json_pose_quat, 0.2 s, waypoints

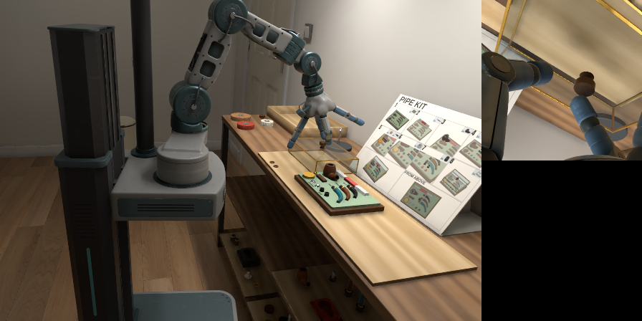R 529 227 108, 38 -1 -93, 6 100 1, 32, tips 0 -25 157, 123 0 139, 0 26 157, -123 0 139. Base. Camera 99 -904 474, 12 92 -37, 99 -10 6
{"arm": {"position": [0.529, 0.227, 0.108], "rotation": [0.192, 0.031, 0.981, 0.001], "gripper": 0.032, "thumb": [0.000, -0.025, 0.157], "index": [0.123, 0.000, 0.139], "middle": [0.000, 0.026, 0.157], "ring": [-0.123, 0.000, 0.139]}, "base": [0.000, 0.000, 0.000]}

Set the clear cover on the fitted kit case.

{"arm": {"position": [0.532, 0.237, 0.108], "rotation": [0.190, 0.022, 0.982, -0.002], "gripper": 0.031, "index": [0.121, 0.000, 0.141], "ring": [-0.121, 0.000, 0.141]}, "base": [0.000, 0.000, 0.001]}
